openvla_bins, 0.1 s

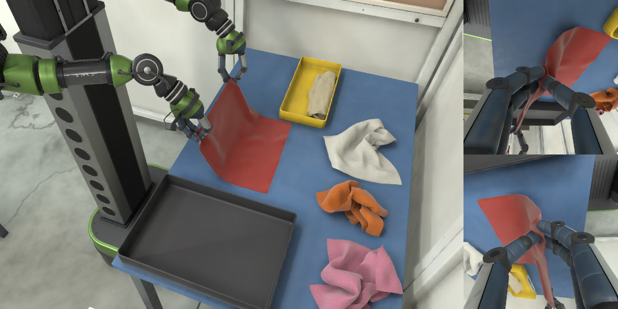R -91 -55 1022, 20 59 78, -90 -20 39, 0, tips 0 -6 145, 12 3 146, -12 4 146. L 4 -235 1177, 5 87 49, 98 4 -17, 0, tips 0 5 146, 12 -4 146, -12 -4 148. Base. Camera 892, 0 -66 -75

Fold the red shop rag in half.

135 131 128 130 124 129 0 128 128 128 128 128 128 128 128 128 135 131 128 130 125 133 0 128 128 128 128 128 128 128 128 128 128 128 128
